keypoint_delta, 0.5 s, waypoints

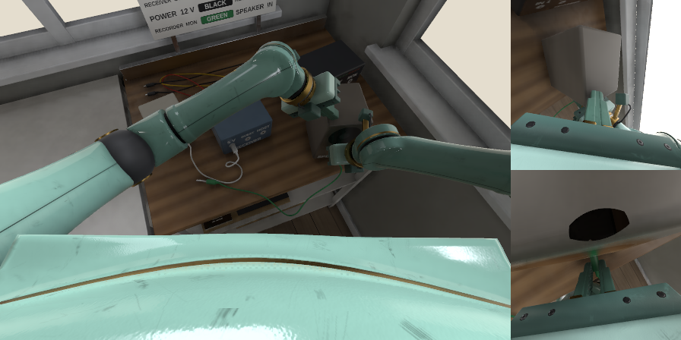R 229 581 303, -4 92 39, 100 1 8, 13. L 179 443 344, 71 69 9, 70 -69 -19, 0. Base. Head 0 66. Camera 1409, 0 91 41, 100 0 0

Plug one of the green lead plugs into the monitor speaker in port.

R501500498488497504514497505 L503511501500502498493507499 B500500500
